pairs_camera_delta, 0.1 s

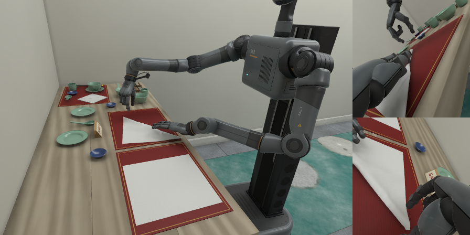R -259 -64 1207, -2 88 48, -31 45 -84, 29, tips 17 15 123, 26 77 125, 6 44 75, -13 40 67. L -26 107 1078, -41 73 56, 79 59 -19, 29, tips 58 -103 74, 33 -144 95, 6 -153 102, -22 -144 97. Base. Camera 1319, 5 -91 -42

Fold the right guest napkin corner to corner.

R: position x=+0 y=+0 z=+1 grip=+1 thumb thumb_x=+0 thumb_y=+0 thumb_z=+0 index index_x=+0 index_y=+0 index_z=+0 middle middle_x=+0 middle_y=+0 middle_z=+0 ring ring_x=+0 ring_y=+0 ring_z=+0 | L: position x=-7 y=-16 z=+15 rotation rx=-0.6 ry=-6.5 rz=-5.0 grip=-1 thumb thumb_x=+0 thumb_y=+0 thumb_z=+0 index index_x=+0 index_y=+1 index_z=+1 middle middle_x=+0 middle_y=+0 middle_z=+0 ring ring_x=+0 ring_y=-1 ring_z=+1 | base forward=+0 left=+0 turn_left=+0.0
